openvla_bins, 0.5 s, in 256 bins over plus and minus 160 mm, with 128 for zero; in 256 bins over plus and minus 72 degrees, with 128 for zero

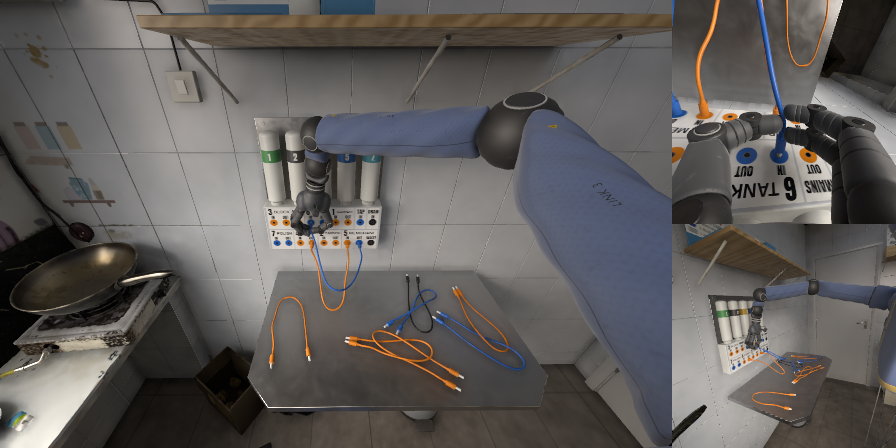R -91 30 880, -15 78 61, -99 -7 -16, 0, tips 0 -13 158, 15 8 161, -15 11 159. Base. Head 7 31. Camera 773, 0 -86 -52

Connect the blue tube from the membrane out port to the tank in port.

127 126 129 128 128 128 0 128 128 128 128 128 128 128 128 128 128 128 128 128 128
